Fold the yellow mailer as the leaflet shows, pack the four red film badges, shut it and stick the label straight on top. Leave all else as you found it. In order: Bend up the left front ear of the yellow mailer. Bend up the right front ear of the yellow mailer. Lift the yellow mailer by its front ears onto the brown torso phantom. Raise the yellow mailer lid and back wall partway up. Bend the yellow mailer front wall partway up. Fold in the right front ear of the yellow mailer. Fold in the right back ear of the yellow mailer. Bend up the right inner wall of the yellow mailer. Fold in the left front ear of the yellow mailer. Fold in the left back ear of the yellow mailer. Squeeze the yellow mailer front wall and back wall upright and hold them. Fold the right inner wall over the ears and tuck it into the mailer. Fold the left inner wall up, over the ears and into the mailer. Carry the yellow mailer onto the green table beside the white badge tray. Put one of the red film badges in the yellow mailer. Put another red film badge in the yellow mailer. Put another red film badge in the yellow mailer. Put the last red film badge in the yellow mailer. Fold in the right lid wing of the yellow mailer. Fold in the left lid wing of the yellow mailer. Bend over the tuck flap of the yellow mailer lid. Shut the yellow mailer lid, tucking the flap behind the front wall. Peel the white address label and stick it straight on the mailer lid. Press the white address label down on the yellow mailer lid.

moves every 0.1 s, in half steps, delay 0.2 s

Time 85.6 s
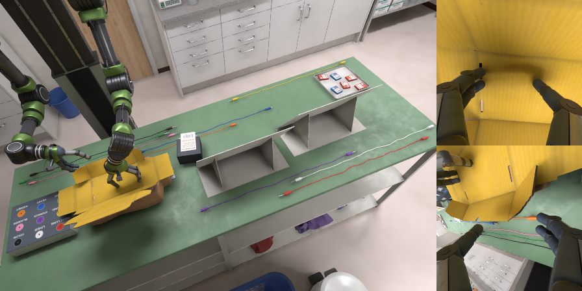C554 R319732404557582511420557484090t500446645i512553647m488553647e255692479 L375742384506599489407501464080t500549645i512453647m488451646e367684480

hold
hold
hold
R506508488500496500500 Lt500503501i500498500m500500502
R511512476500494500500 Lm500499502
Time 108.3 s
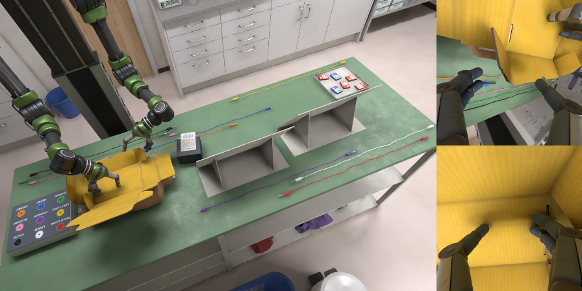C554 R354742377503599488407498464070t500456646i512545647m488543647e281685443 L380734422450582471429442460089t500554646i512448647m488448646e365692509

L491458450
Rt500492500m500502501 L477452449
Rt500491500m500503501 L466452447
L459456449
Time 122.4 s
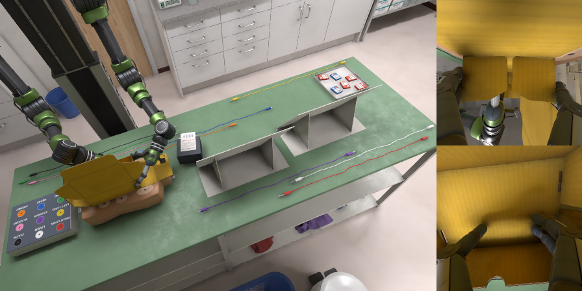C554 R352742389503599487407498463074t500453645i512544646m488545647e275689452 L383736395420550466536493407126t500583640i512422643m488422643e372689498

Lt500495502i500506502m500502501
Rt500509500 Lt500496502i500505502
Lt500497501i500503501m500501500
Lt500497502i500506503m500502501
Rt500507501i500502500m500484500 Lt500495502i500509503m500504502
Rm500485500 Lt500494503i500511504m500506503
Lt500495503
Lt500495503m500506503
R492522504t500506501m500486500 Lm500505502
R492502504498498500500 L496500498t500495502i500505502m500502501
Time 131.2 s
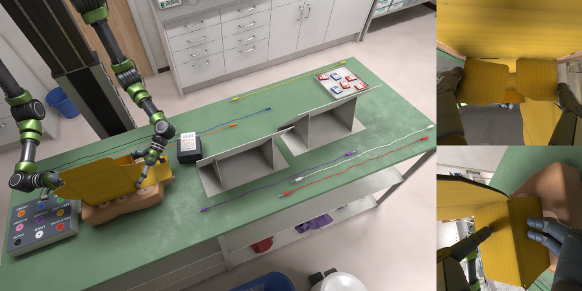C554 R336727369585552492447584490057t500463635i512536636m488538636e261691454 L383736395420550466536493407126t500587637i512419642m488416640e371689498

Rm500497500
R500500504498502498500t500503495i500497495 Lt500495503m500506504
R502502504490502498500t500511494i500489494 Lm500507504
R504506506482502501500t500512495i500489495m500498500 Lt500495503
R506508506474502503500t500510498i500490498 Lm500508504
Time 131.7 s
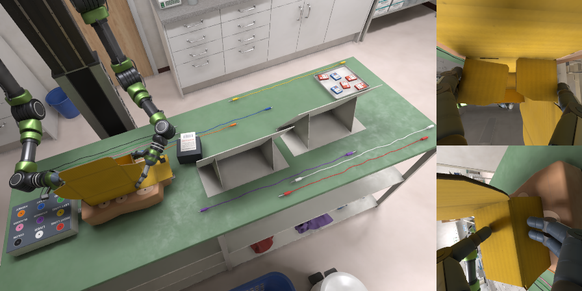C554 R336727370585552492447584490054t500465633i512533633m488538636e261691455 L383736395420550466536493407126t500587638i512419642m488416640e371689498

R506510504468502503500i500495500
R508512504464502505500t500505500i500495500 Lt500494503
R508512504462502505500t500502499i500499500m500496500 Lm500508503
R508510504460502507500t500503498i500499499m500494499
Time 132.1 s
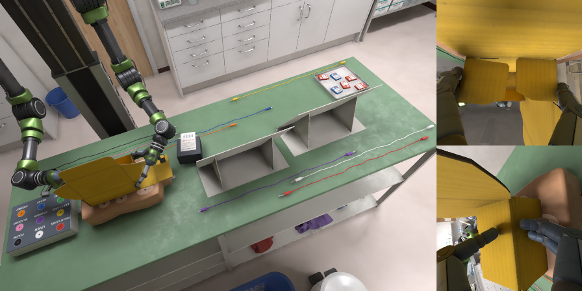C554 R336728370584552483446581478037t500476629i512523630m488537635e260691457 L383736395420550465536493407126t500587638i512419642m488418641e371689498

R508510502458502507500
R508512502456502509500
R506514502454502511500t500501500
R506520502450502515500m500498501 Lm500505502
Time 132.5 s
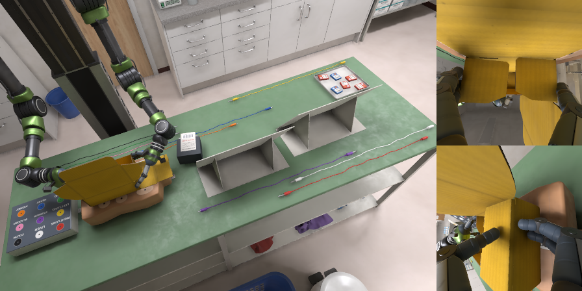C554 R337729369581550471442572462033t500478628i512521630m488535634e260692460 L383736395421550465536493407126t500586638i512419642m488420642e371689498

R506522500446502516500
R506528496444502518500 Lt500494503m500504502
R504530494445502520500
R504524494458502515500m500499500
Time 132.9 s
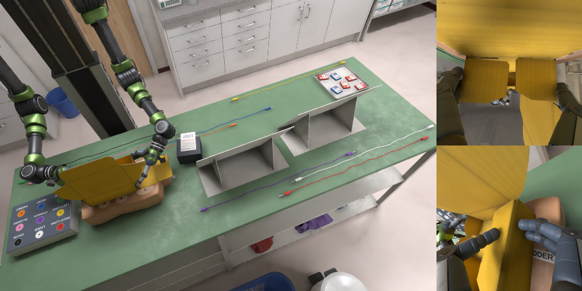C554 R338732369577546456436553445032t500478628i512522629m488533634e259692464 L383736395421550465536493407126t500586638i512419642m488420642e371689498

Rt500503499i500497500m500497498 Lm500504502
R500506500490500504500
Rt500504499i500496500
Rt500504499i500496500m500498499
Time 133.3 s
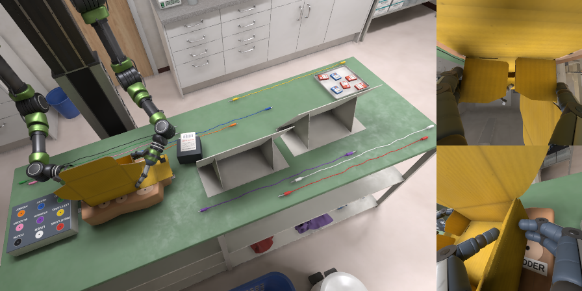C554 R339735368573541445432535436031t500478628i512522629m488531634e259692465 L383736395421550465537493407126t500585638i512419642m488419642e371689498

Rt500504499i500495500m500497499
Rt500504498i500494499m500497498 Lt500495503
Rt500506498i500492498m500496496
Rt500507498i500491498m500496497
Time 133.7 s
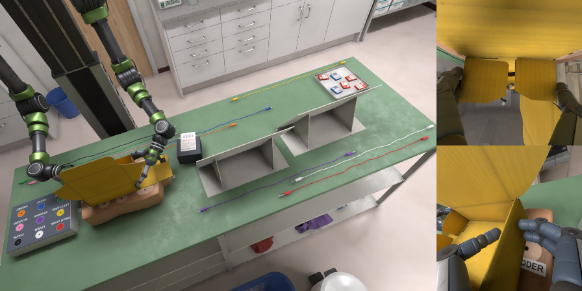C554 R338735368572541445431534436028t500480628i512522629m488528632e259692465 L383736394421550465537493407126t500585638i512419642m488419641e371689498

R500502502i500491498
R500502502t500506498i500490497m500497499
Rt500506497i500489497m500497499 Lm500504503
R500502498t500507497i500488496m500497499
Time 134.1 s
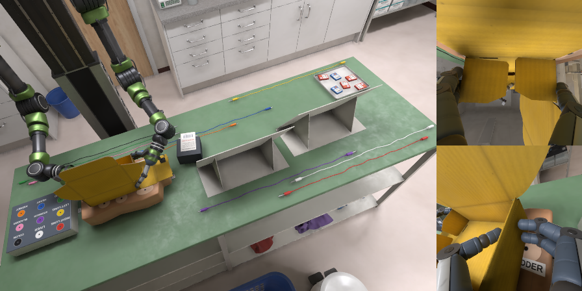C554 R338735368572541445431534436022t500483628i512521629m488524629e259692465 L383736394421550465537493407126t500585638i512419642m488419641e371689499

R500504494500496500500t500508497i500487496m500497499 Lm500504502
Rt500508496m500496499
R500504496t500508496i500487496
Rt500509496 Lt500495502
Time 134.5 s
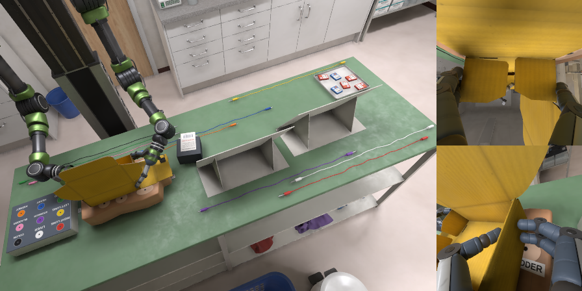C554 R338735367573541445432534435021t500484628i512520629m488523628e259692464 L383736395421550465537493407126t500585639i512419642m488418642e371689499

R502506498t500509495i500487495
R502508500
R502514500t500510494i500486495m500496498 Lt500496502
R502522500
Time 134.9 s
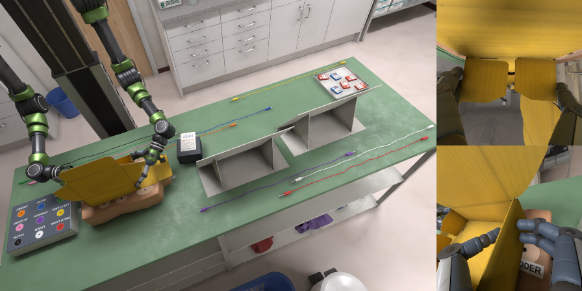C554 R338735367573541445432534435020t500484628i512519629m488522628e259692464 L383736395421550465537493407126t500585638i512419642m488418642e371689499

R500530500t500512494i500485495m500494498
R500534502
R502536502t500513492i500487496
R502540504 Lm500504501
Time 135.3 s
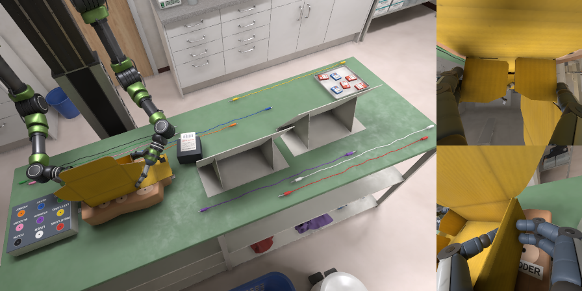C554 R338736366573541445432534435017t500485627i512517628m488520627e260692463 L383736395421550465537493407126t500585638i512419642m488419642e371689498

R502542504 Lt500496503
R502542504500496498500t500513493i500487497m500495499
Lm500503501
hold
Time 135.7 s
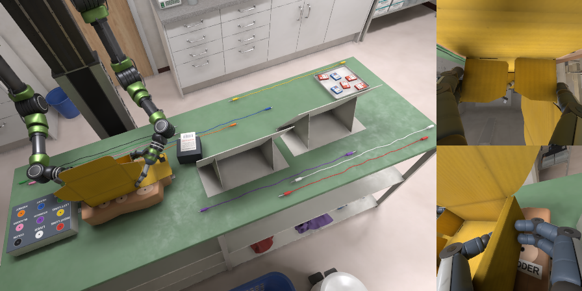C554 R338737366571543445431534436012t500488625i512516627m488519627e260692462 L383735395421550465537493407126t500586638i512419642m488419642e371689498

Lt500496502
R504534504 Lm500503502
hold
hold
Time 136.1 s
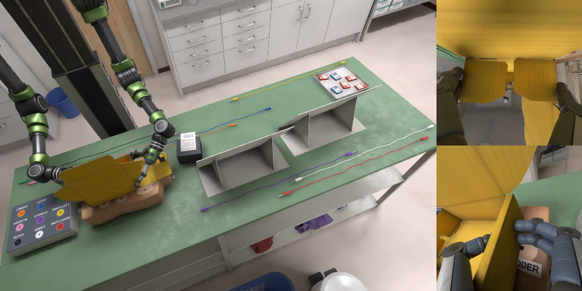C554 R338738366571544445430534437011t500489625i512516627m488519627e260692463 L382735395421550465536493407126t500585639i512419642m488418641e371689498

Rt500507496i500491498m500497499 Lt500497501
Rt500502499i500497500m500499500
Rt500499500i500501500m500501500
Rt500498500i500502500m500502500
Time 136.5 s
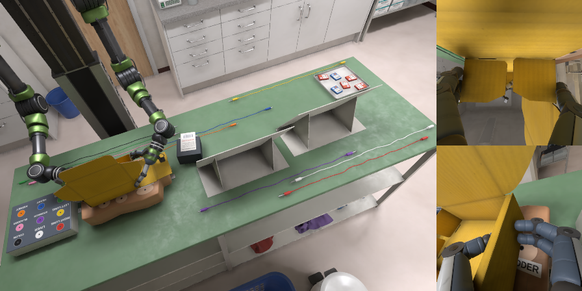C554 R338738366571544445430534437011t500489625i512516627m488519627e260692462 L382735395421550465536493407126t500584639i512419642m488418642e371689498

Rt500497500i500503500m500503500 Lt500498501
Rt500493501i500505501m500505501
Rt500480504i500516505m500516511 Lt500499500
Rt500476504i500513504m500514510
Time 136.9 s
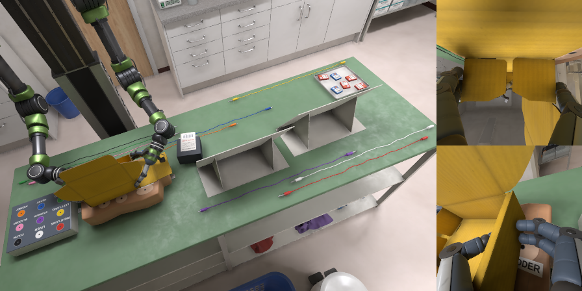C554 R338739367572546448431535437018t500486626i512519627m488522627e260692462 L383736395420550465536493407126t500584639i512419642m488419642e371689498

Rt500478504m500508504 Lt500499500
Rt500485502m500499497 Lt500500501
Rm500498496
Rt500495500 Lm500502501
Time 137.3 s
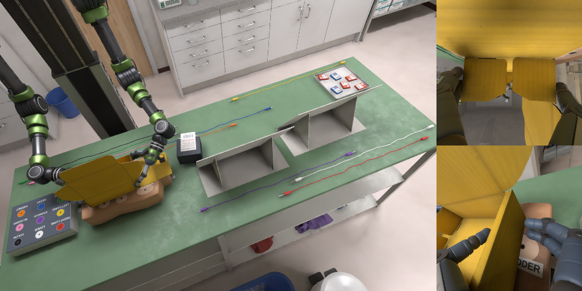C554 R338739367572546448432536437055t500461631i512532631m488535635e260692461 L382736395420550466536493407126t500584638i512419642m488419642e371689498

R500522502t500497500
R498516500t500499500 Lt500499500
R498506500t500500499 Lt500500499
R496492500t500502500
R494476500490498494500t500503500
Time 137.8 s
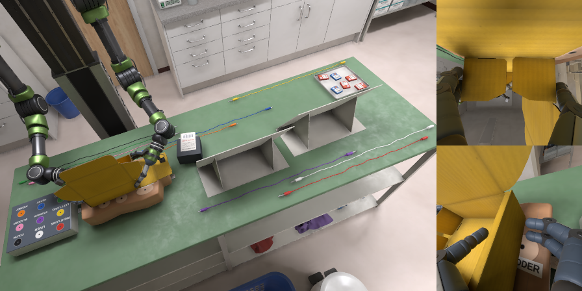C554 R338739367572546448432536436056t500459632i512532631m488533632e260692461 L383736395420550466536493407126t500585639i512419642m488419642e371689498

R494460506494498500500t500504500
R494444512500498508500
R497436522511496520500t500504500 Lt500500501m500501500
R499434526519496527500
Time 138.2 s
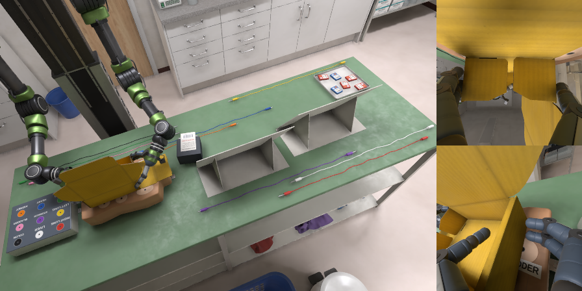C554 R338734367572546448432534435053t500463631i512532631m488533632e259692464 L383736394420550466536493407126t500586638i512419642m488419642e371689498

R495438526525498531500
R487444522529502531500
R475448523533508531500 Lm500499500
R463452525539514529500
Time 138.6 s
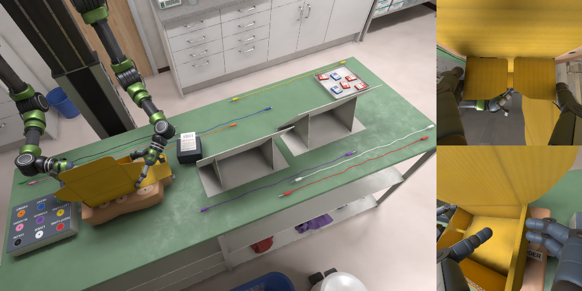C554 R337724371564563456428530438050t500466631i512532631m488533632e259692466 L382736395420550466536493407126t500586638i512419642m488420642e371689498

R453456531545520529500 Lm500499500
R451462531545522525500
R463474523531518517500 Lt500498501
hold
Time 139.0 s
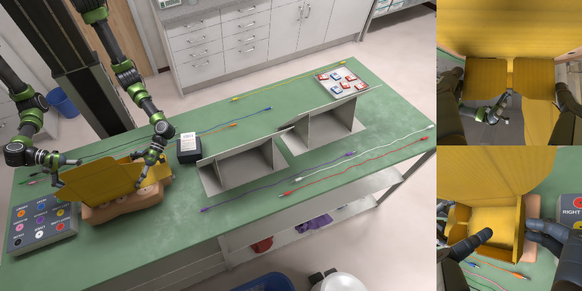C554 R330717376549581468417531452050t500466631i512533631m488533632e259692465 L383736394420550466536493407126t500586639i512419642m488418642e371689498

hold
hold
hold
Li500499500
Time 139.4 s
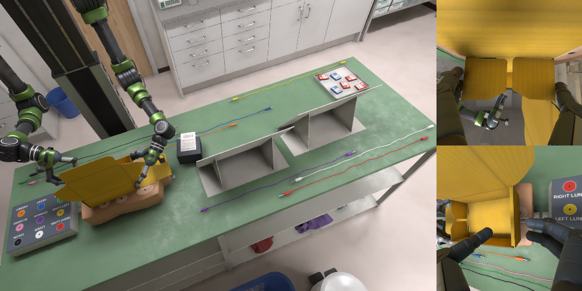C554 R327715377544585471414530458050t500466631i512533631m488533632e259692465 L383736394420550466536493407126t500584639i512419642m488418642e371689498

Lt500510493i500488492m500488492
Lt500513491i500487492m500485490
Lt500510493i500490493m500489493
Lt500504498i500495496m500496497
hold
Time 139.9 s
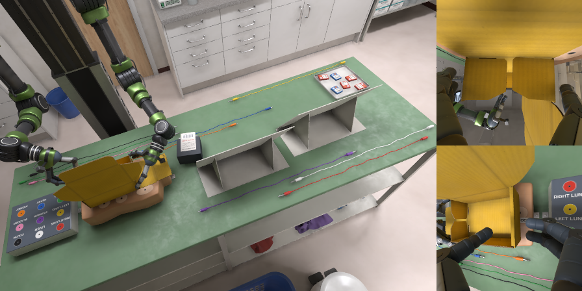C554 R327716377544585471414530458050t500466631i512533631m488533632e259692465 L382736395420550466536493407126t500595632i512408635m488406634e371689498

hold
L502496504500502500500t500499500
L506494506502504498500
L516488508502508496500
L526482511504512494500
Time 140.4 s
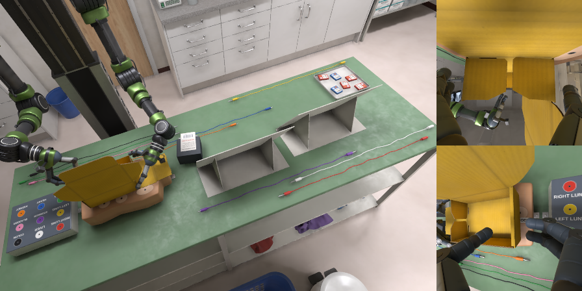C554 R327716377544585471414530458050t500466631i512533631m488533632e259692465 L383736395420550467535493407126t500595632i512406634m488406634e371689498

L538476515504516492500
L547472519506518490500
L539476517506516492500
L524484511504510494500
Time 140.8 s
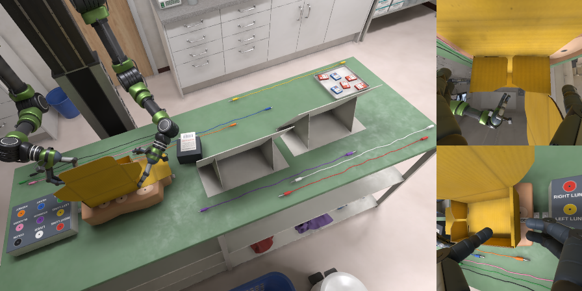C554 R327716377544585471414530458050t500466631i512533631m488533632e259692465 L388732397420554474527494404126t500594633i512406634m488406634e375688495

L508492506
hold
R498498502
hold
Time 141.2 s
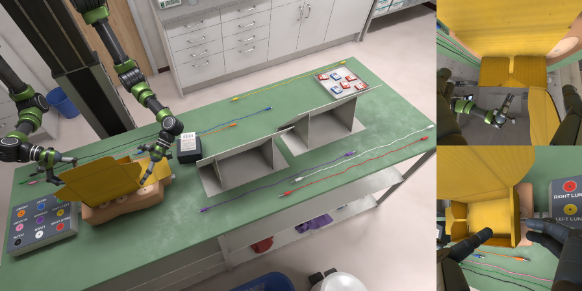C554 R327716377544585471414530458050t500466631i512533631m488533632e259692465 L392731398420556478523495403126t500594633i512406634m488406634e377687493

hold
hold
L498500500
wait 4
Lt500497503i500503503m500504503
Lt500490508i500510508m500511508
Lt500484511i500517511m500517511
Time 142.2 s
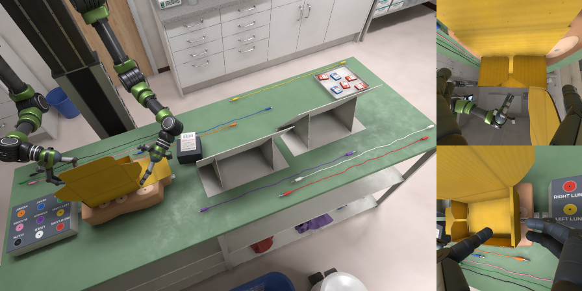C554 R327715377544585471414530458050t500466631i512533631m488533632e259692465 L391731398420556479523495403126t500594633i512406634m488406634e377687493

Lt500484510i500517510m500516510
hold
Lm500506503
hold
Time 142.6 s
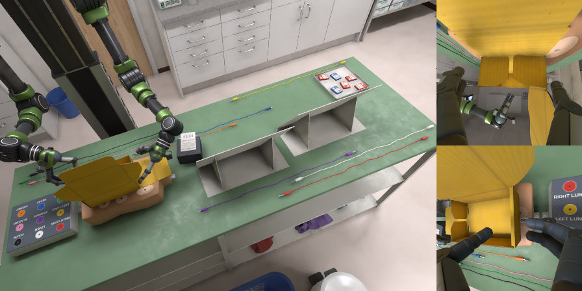C554 R327715377544585471414530458050t500466631i512533631m488533632e259692465 L391731398420556479523495403126t500577644i512423645m488423645e377687493

hold
Rt500499500i500501501
Rt500493506i500507507m500507506
Rt500478513i500521514m500521513
Rt500470514i500532514m500533514
Rt500471508i500528508m500528508
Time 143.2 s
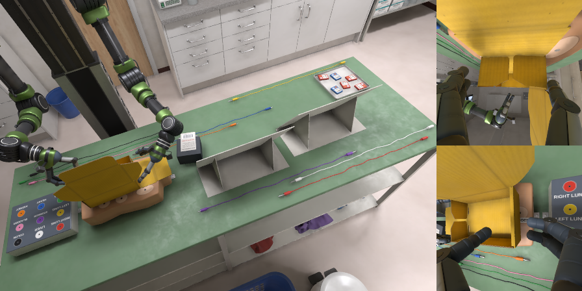C554 R327715377544585471414530458067t500457638i512541639m488541639e259692465 L391731398420556479523495403126t500575645i512425646m488426646e377687493

Rm500516503
Rt500489500i500510500m500510500
Rt500495499
hold
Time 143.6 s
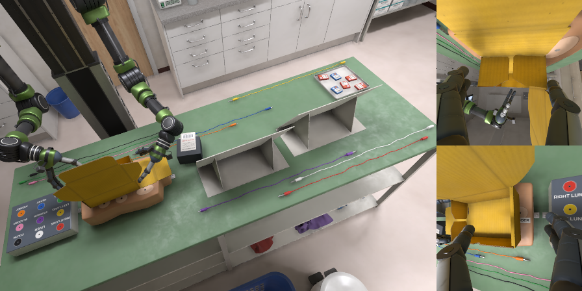C554 R327715377544585471414530458126t500428646i512571647m488571647e259692465 L391731398420556479523495403126t500575645i512425646m488426646e377687493

R500496502502502502500t500505500i500493500m500494500 L502496502496506494500t500494500i500507500m500507500
R504490504502508506500t500512500i500488500m500488500 L516490506485526480500t500488500i500513500m500513500
R508484506502516512500t500512500 L528484509477546465500t500488500i500512500m500512500
R512482506502520516500t500510499i500490499m500490499 L538482511471560453500t500489500i500512500m500512500
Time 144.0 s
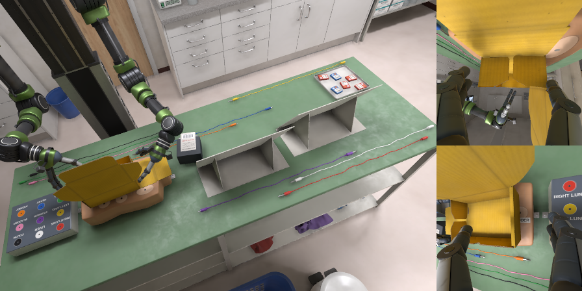C554 R328715377543586472413530460119t500431646i512567647m488568647e259692465 L392730398421559480519492402119t500569646i512433647m488433647e378687492

R514482508505522518500t500510499i500490499m500490499 L540484513469564449500t500489500i500512500m500512500
R516484508505522518500t500511500i500489500m500489500 L538486515467564451500t500489500i500512500m500512500
R516486508504522516500t500512500i500488500m500488500 L535488517469560453500t500489500i500512500m500512500
R518490507504520514500t500512500i500488500m500488500 L533490517471558455500t500489498i500512495m500512495
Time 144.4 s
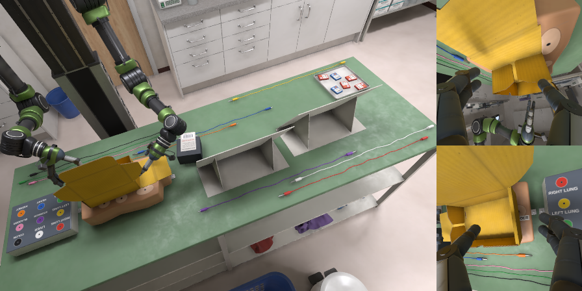C554 R330713378531590469407522471092t500445645i512554647m488555646e260692464 L399729400436576494480475405090t500555646i512448647m488448647e383683487

R518492509506520514500t500502500i500499500m500499500 L531494517473554459500t500489493i500512490m500512490
R520494509506518512500t500511500i500492500m500492500 L529496517475548463500t500488488i500514485m500513485
R520496509506518510500t500504500i500496500m500495500 L528496515477544467500t500487486m500509489
R520498509506518508500t500510499i500491499m500491499 L526498515481538469500t500495499i500502500m500502500
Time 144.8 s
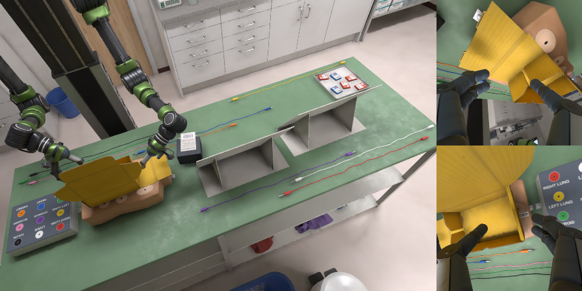C554 R333712379519593469403514483074t500454646i512546647m488546647e262692462 L405728403455589498445470422059t500540640i512464637m488465637e384682485

R522498509508518508500t500499500i500499500m500498500 L522498513483534472500t500500499i500499499m500499499
R526500509508518506500 L518498511485530476500t500499499i500500499m500500499
R530502509508518504500 L514500510487526480500t500489494i500508496m500508496
R536506509508518502500m500501500 L514502508488522484500t500481491i500513495m500513495
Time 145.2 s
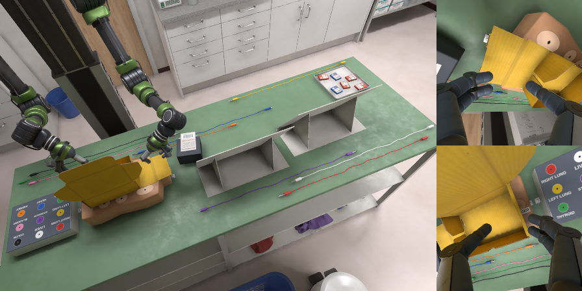C554 R337711380512595472401510493064t500459645i512540647m488540646e265691460 L409728405470595495426474438050t500535634i512468633m488468633e384682485

R540512509508518502500 L512504506490518486500t500500497i500500499m500500499
R540516507508518502500 L510508506490516488500
R538520505508516502500 L508512504492516490500
R530522503508512502500 L508516504492514490500
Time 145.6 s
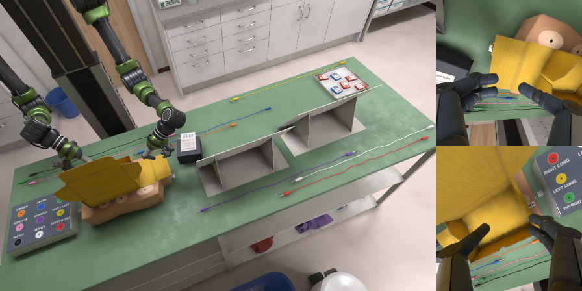C554 R343713381507597475400509504066t500458646i512541647m488541647e268691458 L412729406477597492417477449038t500528629i512473630m488472630e384683486

R520532503508508502500 L508518504492512492500m500499500
R512546502508504504500 L506520504494510492500
R504566500508502506500 L504522504496508492500
R502586500506502508500 L500522502
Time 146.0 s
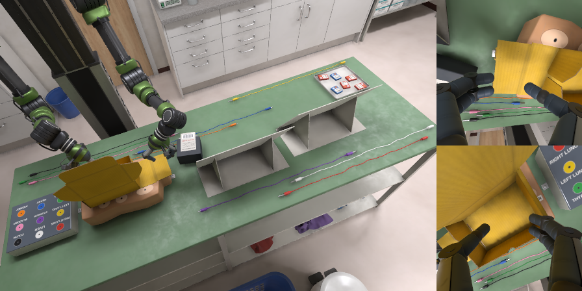C554 R347719382505598480401507511066t500458646i512541647m488541647e271690456 L414732406481598489413479456045t500532629i512470631m488470631e384683486

R500598500506500508500 L498522502500502496500
R500598500506500508500 L498524500500502496500
R498588500506500506500 L498526502502502496500
R498576500506500506500 L496528502
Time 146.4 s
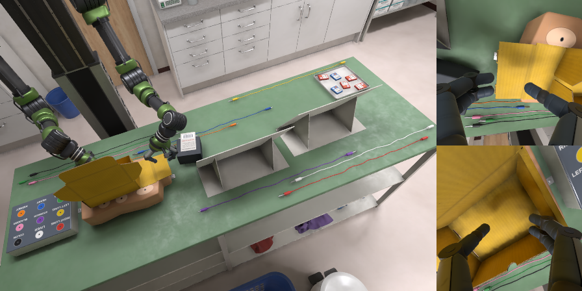C554 R348734382500599484401502511066t500458646i512541647m488541647e272690456 L414736406484598489411481458045t500532629i512470631m488470631e383683486

R498560500506500504500 L496528500502500498500
R498536500 L496530500504500498500
L496528500504500498500
R494528502 L498520496
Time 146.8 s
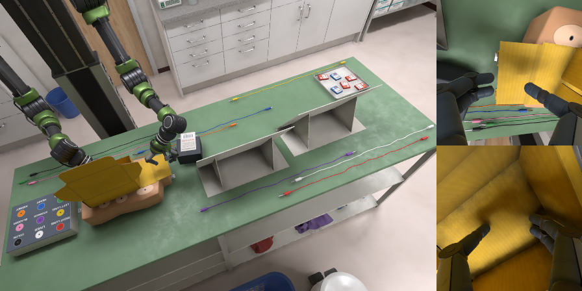C554 R348742381497599487401499511066t500459645i512541647m488543645e273689454 L414741407485598490411483459045t500532629i512470631m488470631e383683486

Rm500497502
L500504496
Rt500498501m500496503
Rm500495503
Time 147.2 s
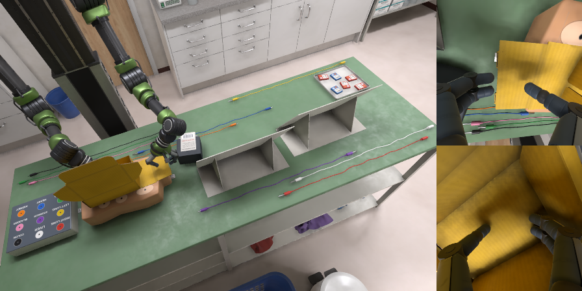C554 R348742381498599488401499511066t500459645i512541647m488544645e274689453 L414743406486599492410484459045t500532629i512470631m488470631e384682485

hold
Rt500497501m500495503
Rm500494503
L502500496
hold
Rt500497501m500494502
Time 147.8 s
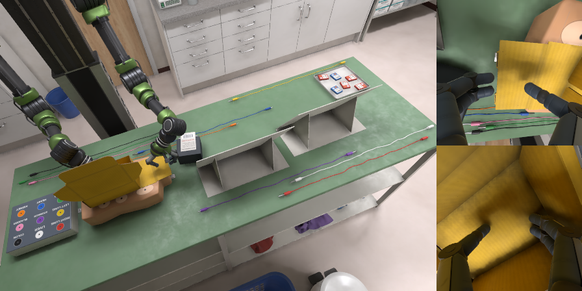C554 R348742381497599488401498512066t500458645i512541647m488542646e274689453 L414744406486599492410484459045t500532629i512470631m488470631e384682485

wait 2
Rm500493502 L498508498502500500500
L496516500504500500500
L492518498
Rt500497501 L490512496
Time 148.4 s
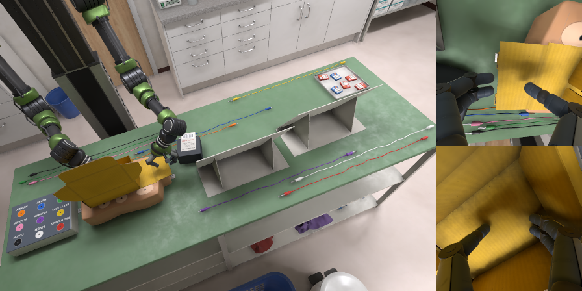C554 R348742381497599488401498512066t500458646i512541647m488542647e274689453 L414744406486599492410484459045t500532629i512470631m488470631e384682484

Rm500493502 L486504492
L482502491
Rt500496500m500492501 L484500492
hold
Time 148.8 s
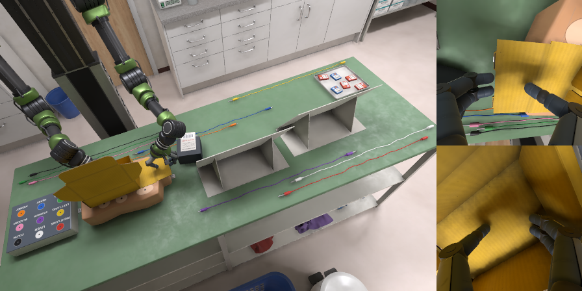C554 R348742381497599488401498512066t500458646i512541647m488542647e274689453 L412746406486599493410484458045t500532629i512470631m488469631e383682484

L492502496502500502500
Li500503499m500504499
Rm500491501 Li500504499m500505499
Li500505499m500506499
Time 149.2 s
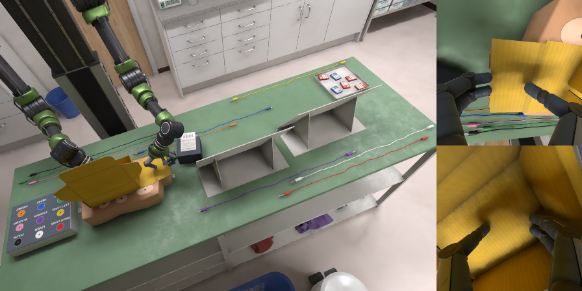C554 R348742381497599488401498512066t500458645i512541647m488542647e274689453 L411745405486599493410485458048t500532629i512467631m488466631e383682484

L496498496496500510500m500507499
L494490496489500528500i500506499
Rt500496501 L494480496481498543500m500508498
L494472496475498549500i500507499m500509498
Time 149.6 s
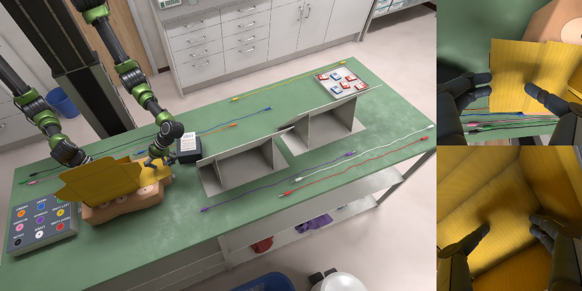C554 R348742381497599488401498512066t500458645i512541647m488542646e274689453 L411745405484598493411482458048t500532629i512467631m488466631e384682484

Rm500490501 L492466496475498547500i500508498m500510497
L488458494477498541500i500509498m500512497
L478452491479496533500i500510498m500513497
L466446485483496523500i500511497m500514497
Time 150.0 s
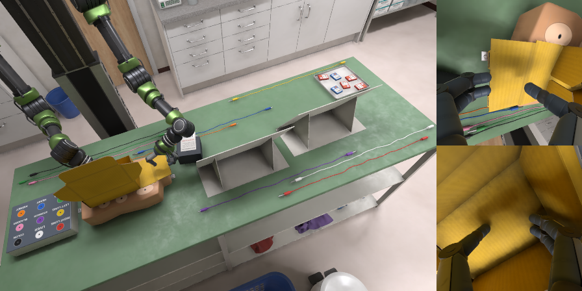C554 R348742381497599488401498512066t500459645i512541647m488543646e274689453 L411740406460590481419456461050t500532629i512465631m488464631e390680484

Rt500494501m500488501 L453452481486496514500i500511498m500514498
L441464476488494510500
Rm500488501 L439480472492492508500
R496530504500500500500 L443496472494490508500i500498502m500502503
